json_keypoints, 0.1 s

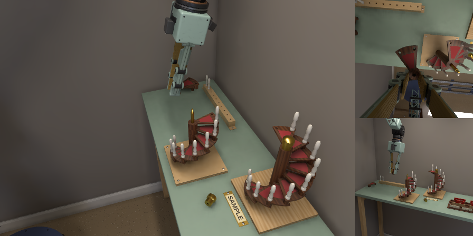R 843 43 238, -25 3 -97, -6 -100 -1, 27. Base. Camera 696 -617 652, 17 76 -63, 96 -27 -7
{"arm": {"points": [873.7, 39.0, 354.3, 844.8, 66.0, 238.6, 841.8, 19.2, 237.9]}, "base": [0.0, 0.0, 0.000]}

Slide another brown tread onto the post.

{"arm": {"points": [884.8, -18.7, 378.0, 853.0, -9.2, 262.2, 853.2, -29.2, 262.3]}, "base": [0.0, 0.1, 0.000]}
